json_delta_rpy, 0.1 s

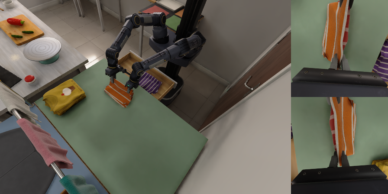R 734 -88 872, 26 16 -95, 96 9 27, 10. L 718 66 872, 29 -12 -95, -95 -13 -27, 10. Base. Camera 1110 486 1747, -43 -29 -86, -65 75 7

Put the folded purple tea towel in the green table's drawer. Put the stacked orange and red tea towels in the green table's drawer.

{"right": {"position": {"x": -0.1, "y": -0.6, "z": 7.1}, "rotation": {"roll": 0.0, "pitch": 0.3, "yaw": 0.0}, "grip": 0.05}, "left": {"position": {"x": 0.2, "y": -0.7, "z": 7.2}, "rotation": {"roll": -0.1, "pitch": 0.3, "yaw": 0.0}, "grip": 0.05}}
